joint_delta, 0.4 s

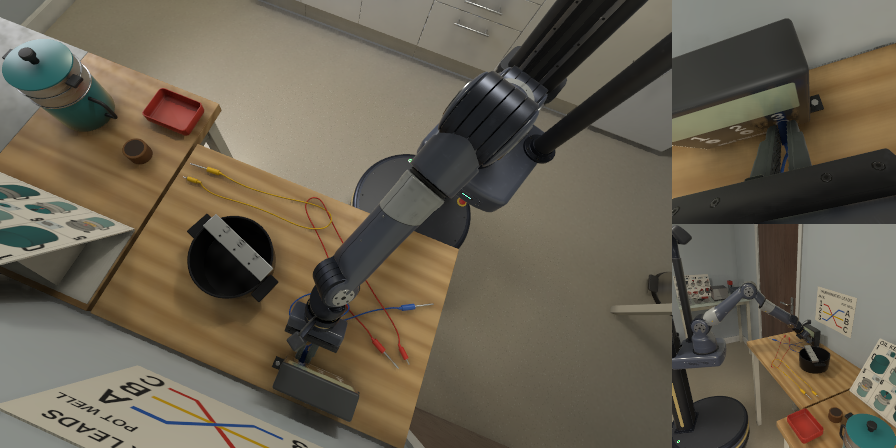R joints 2 60 63 40 23 125, 764 27 46, 62 22 -75, 34 -94 0, 11. Torso joints 498. Base. Camera 696 -12 751, -27 -14 -95, -66 74 7

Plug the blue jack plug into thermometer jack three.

R500498502502499498515 B500500500
